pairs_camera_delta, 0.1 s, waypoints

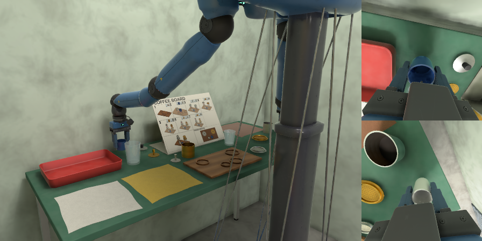R 638 24 1762, 1 97 25, 96 -8 28, 40. L -305 120 1474, 1 97 26, 80 -17 58, 55. Base. Camera 552, -1 -97 -26

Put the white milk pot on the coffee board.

R: position x=-1 y=-50 z=-13 rotation rx=+0.1 ry=-0.5 rz=-0.1 grip=-6 | L: position x=+0 y=-49 z=-13 rotation rx=-0.2 ry=-0.5 rz=+0.0 grip=-6 | base forward=+0 left=+0 turn_left=+0.0
